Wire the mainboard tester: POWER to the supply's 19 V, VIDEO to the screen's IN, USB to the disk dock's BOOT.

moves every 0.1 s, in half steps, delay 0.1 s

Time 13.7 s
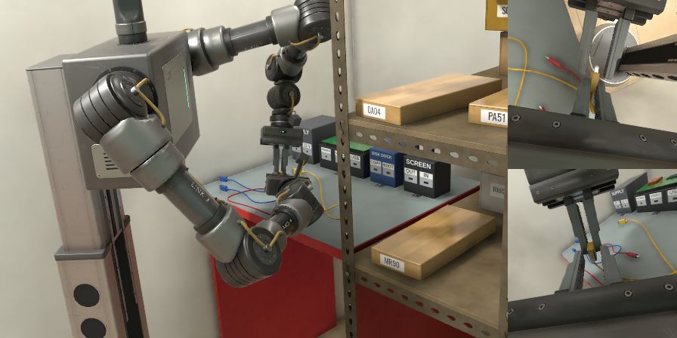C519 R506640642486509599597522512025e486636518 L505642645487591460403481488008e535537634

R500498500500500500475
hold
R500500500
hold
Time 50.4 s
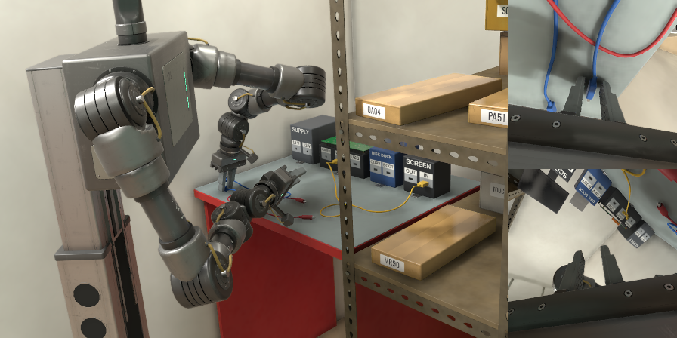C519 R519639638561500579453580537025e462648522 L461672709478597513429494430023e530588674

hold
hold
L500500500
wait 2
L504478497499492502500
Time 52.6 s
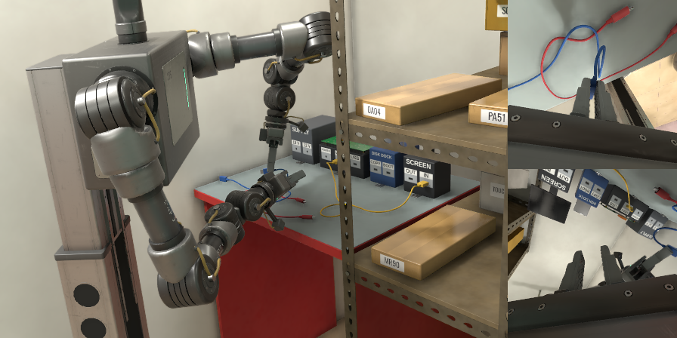C519 R518640636566499575441562552025e454650524 L500651682480595476506476403008e538550655

R497498496509502509500 L546482432493462496500
R497498496510502510500 L544480428492462498500
R498498499509502512500 L543480430492462498500
R498498499509502512500 L541478429492462498500
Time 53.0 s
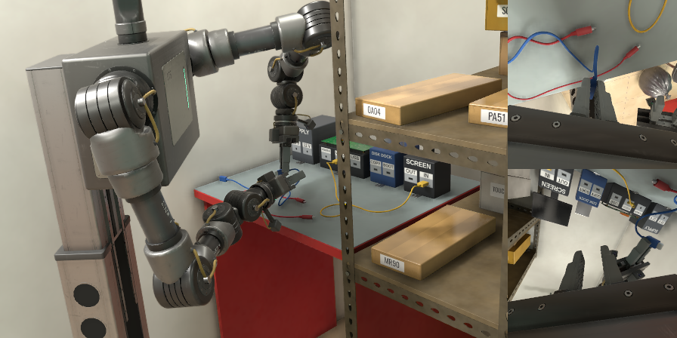C519 R518639635567498574438554557025e452651525 L510647667490594466532471410008e537544648

R501496498509502509500 L539476433492464498500
R501498498509502509500 L541476434492464498500e490466467
R501498498509502509500 L542476436492464498500
R500498500509500509500 L539480446493468496500
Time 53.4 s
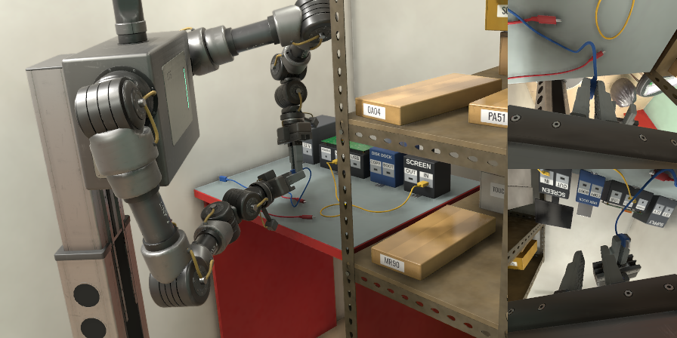C519 R518639635568499573435545561025e450651526 L519643652501592460554466423008e536537641

R499498502507500508500 L533484456495474497500
L521490475496484498500
hold
L502500501
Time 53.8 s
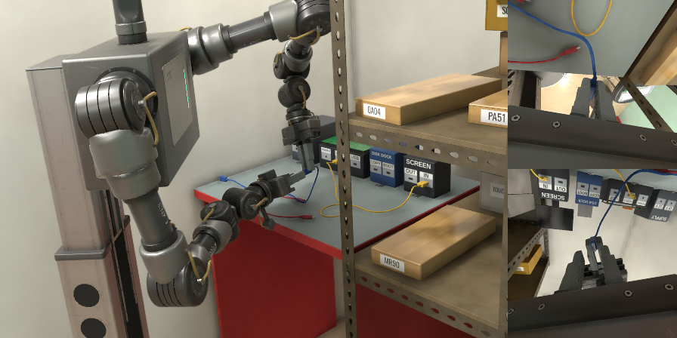C519 R518639635568499573433538563025e449651526 L526639643511590458567462436008e534533634

hold
R504498502
R514498512e519494511
R525498525
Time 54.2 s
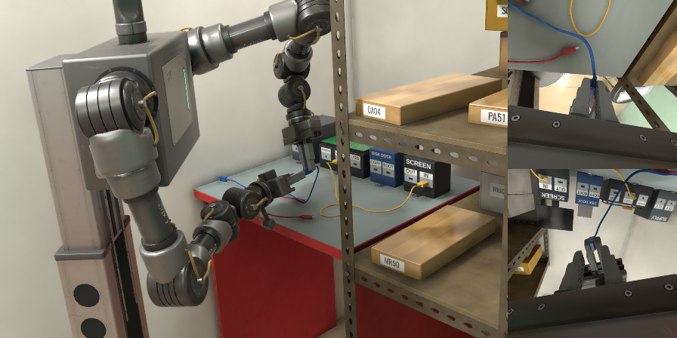C519 R518639636568499573433538563025e449651527 L526639643511590458567462437008e534533635

R526500528
R522500521
R512500511503500499500
R504498502
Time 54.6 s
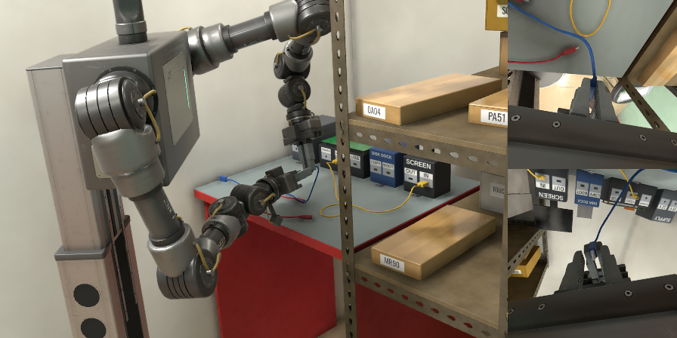C519 R523639641568499573433538563025e454649531 L526639643511590458567462436008e534533635

R499498497500500500500
R498498499500500500474
R500500500
hold
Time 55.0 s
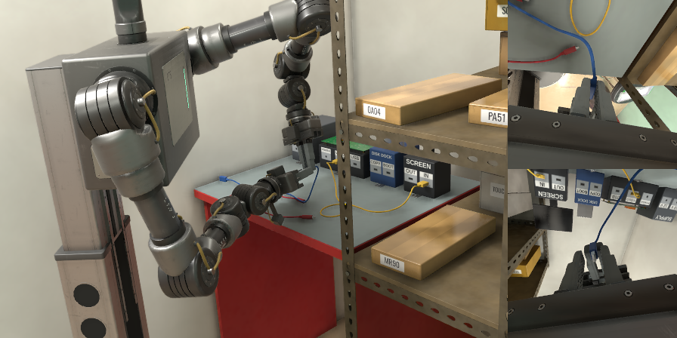C519 R523638641568498573433538564025e454649532 L526639643511590458567462436008e534533635

hold
R501500498
hold
hold
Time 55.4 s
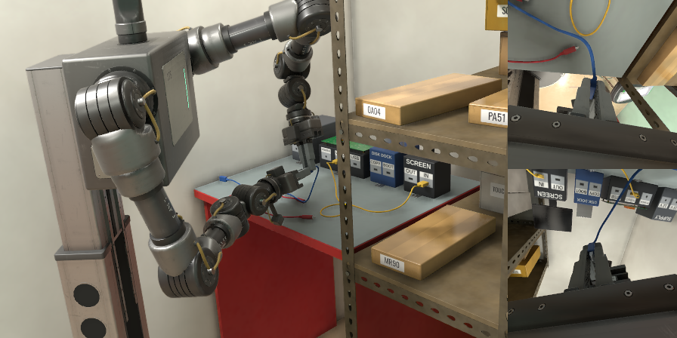C519 R523638641568498573433538564008e454649532 L526639643511590458567462437008e534533634

hold
L497500501500500500519
hold
hold
hold
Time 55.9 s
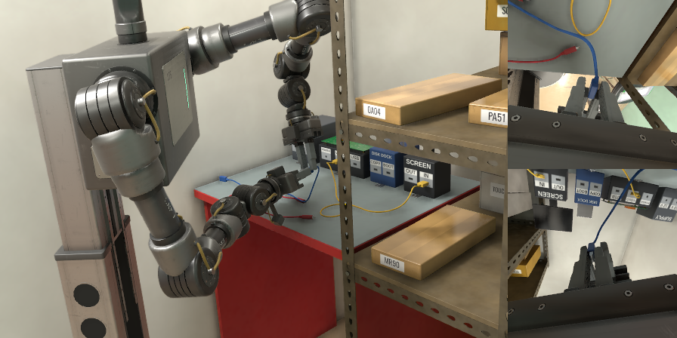C519 R523638641568498573433538564008e454649532 L526639643511590458567462437028e534533635

R500500500482500483500
R500500500455500453500 L503502499
R500500500434502429500 L503504499
R500500500428502424500 L503504499
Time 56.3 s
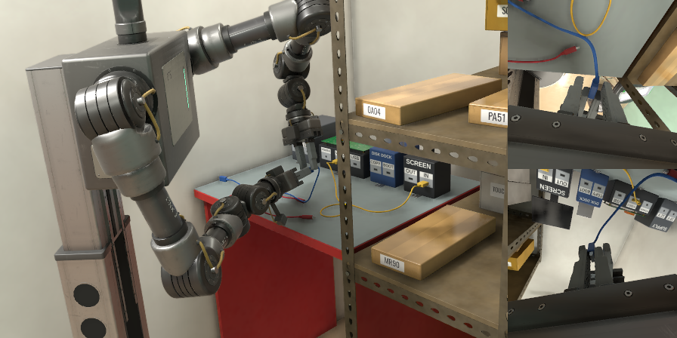C519 R523638641568498573440557557008e457649531 L526639643511590458567462437027e534533635

R500500500427502421500 L501504498
R500500500427502421500e551482489
R500500500427502421500 L501502498
R500498500425502420500 L501502498
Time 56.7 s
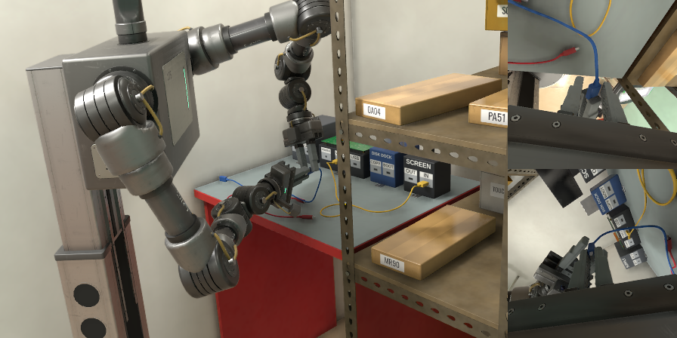C519 R523639641568498573487598515008e466646528 L526640643511590458567462437027e534534634

R500500500442502439500 L501502498
R500500500471502470500
R497500501 L500500500
R497498501500500500500
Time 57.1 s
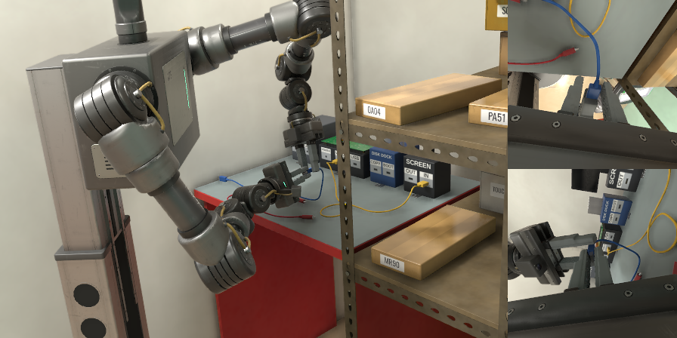C519 R524639641568499573528593475008e473643528 L526641643511590458567462437027e534535634

hold
L500500500500500500472
hold
hold
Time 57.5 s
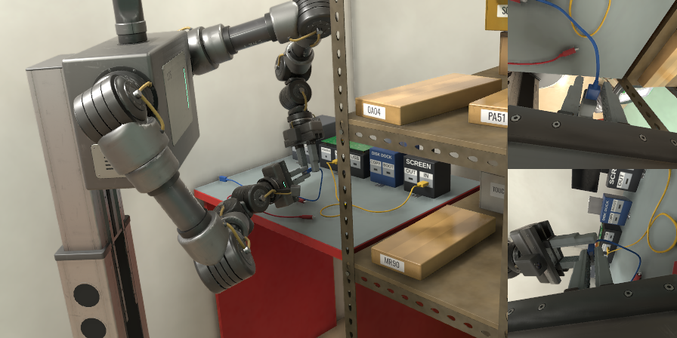C519 R523638641568499573528593475008e473643528 L526641643511590458567462437026e534535634

hold
hold
hold
R504498497501500498517
hold
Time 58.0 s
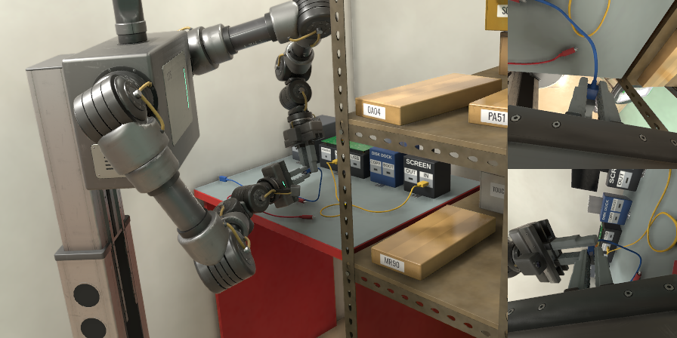C519 R523639641568499573528593475008e473643528 L527641643511590458567462437015e534535634

R501500498
hold
R490500490
R472500471
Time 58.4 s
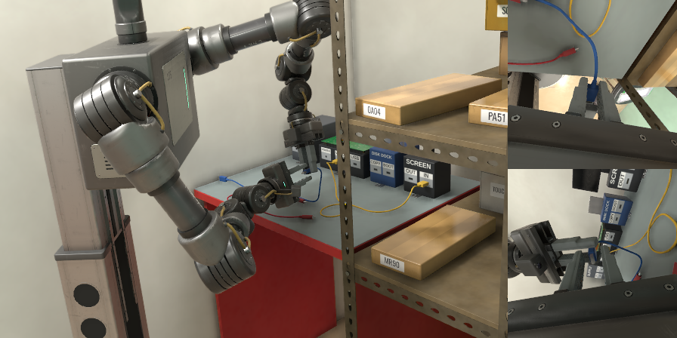C519 R523638641568498573529592476025e473643527 L526641643511590458567462437015e534535634

R465500467 L498500499501514494500
R474500486 L498498499505538482500
R487500502 L500498500507564470500
R494500506 L502500501509582462500
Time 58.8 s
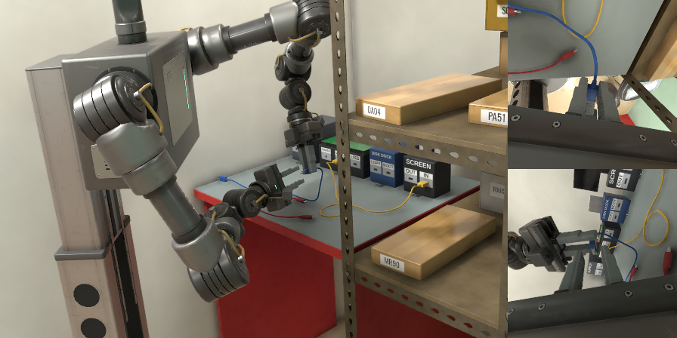C519 R518638636568498573529593476025e470645523 L526640643511590458551459424015e534535634

L502502501511592456500
L500500500512596454500e500498504
L498500499512598454500
L498498499512598454500
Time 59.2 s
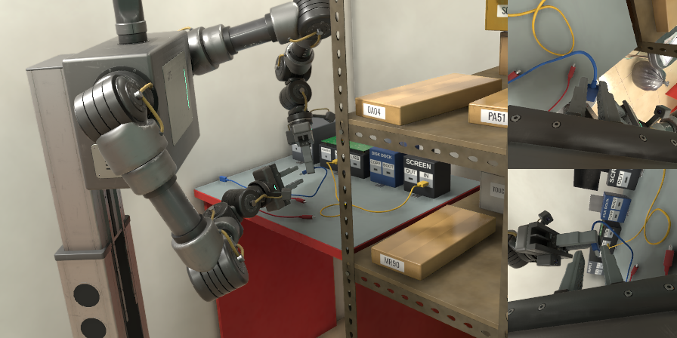C519 R517638637568498573529592476025e470645524 L527641643511590458480460410015e534535634

L500500500512598454500
L500500500511596456500
L500500500512598454500e500496500
L500500500512598454500
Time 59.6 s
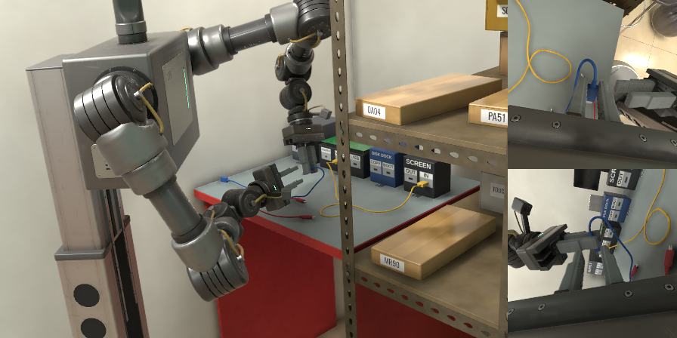C519 R517638637568498573529592476025e470645524 L526641643511590458417485447015e534535634

L512502511513582464500
L532506533516556479500
L549508552520536488500
L556504560523530492500
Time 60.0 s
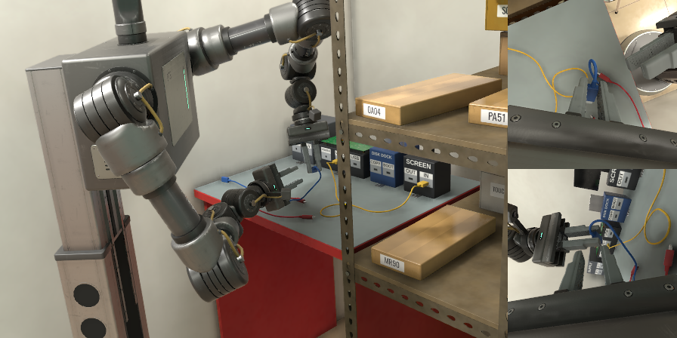C519 R517638637568498573529592476025e470645524 L531642648509592462400508496015e534535633

L556500565524530493500
L558498566523530495500e500502500
L556500565522530494500e503504504
L558502566523530492500e504512502
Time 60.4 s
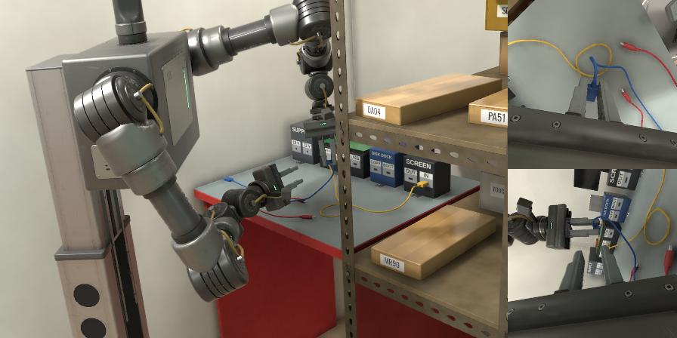C519 R517638637568498573529592476025e470645524 L543642661506597476403511519016e534536631

L559506562523530492500e504520500
L563512560523530492500e506528501
L562522552523530492500e507536499
L565534544523532492500e507544499
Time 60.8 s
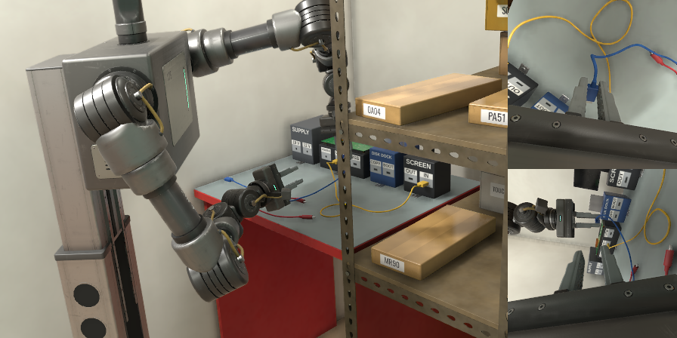C519 R517638637568498573529592476025e470645524 L556644674508599490410511542016e535540632

L562546532523530492500e505552487
L559558521525530491500e503562481
L555562512524530490500
L549562506523530492500
